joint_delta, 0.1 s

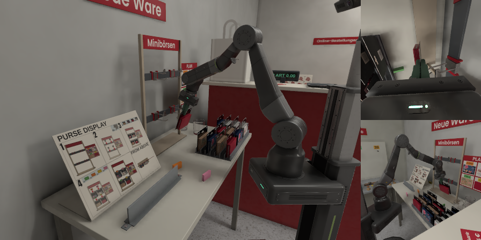R joints 39 36 77 4 48 -101, 490 -418 202, 28 -16 -95, 82 -47 32, 1. Torso joints 524. Base. Camera 534 813 524, -2 -96 -29, -100 2 1

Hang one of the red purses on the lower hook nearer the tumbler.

R499507491499501501499 B500500500
